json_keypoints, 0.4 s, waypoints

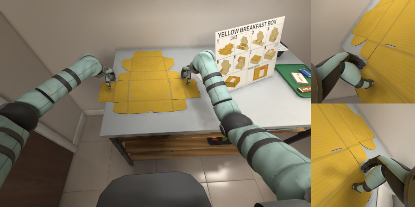R 639 -211 875, -9 -2 -100, 97 21 -9, 45, tips 13 11 105, 18 68 105, 3 68 105. L 641 198 874, -9 2 -100, -97 21 9, 45, tips 13 -11 105, 18 -69 105, 3 -68 105. Base. Camera 114 -5 1402, 58 -4 -81, -7 -100 1
{"right": {"points": [650.2, -209.0, 994.0, 608.0, -217.9, 877.5, 671.0, -204.6, 871.6], "thumb": [12.7, 11.2, 104.6], "index": [17.7, 68.4, 105.0], "middle": [3.4, 68.3, 105.1]}, "left": {"points": [651.8, 195.7, 994.0, 609.7, 204.8, 877.4, 672.6, 191.3, 871.5], "thumb": [12.9, -11.2, 104.6], "index": [17.6, -68.5, 105.0], "middle": [3.5, -68.3, 105.1]}, "base": [0.0, 0.0, 0.000]}

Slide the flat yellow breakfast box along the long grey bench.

{"right": {"points": [582.3, -208.9, 993.0, 541.2, -217.1, 876.1, 603.8, -204.2, 870.8], "thumb": [12.8, 11.0, 104.6], "index": [17.7, 67.9, 105.0], "middle": [3.5, 68.2, 105.3]}, "left": {"points": [584.2, 195.4, 992.7, 542.6, 205.2, 876.1, 604.9, 191.3, 870.3], "thumb": [13.0, -11.0, 104.6], "index": [17.7, -67.9, 105.0], "middle": [3.5, -68.1, 105.3]}, "base": [-0.2, -0.2, 0.000]}
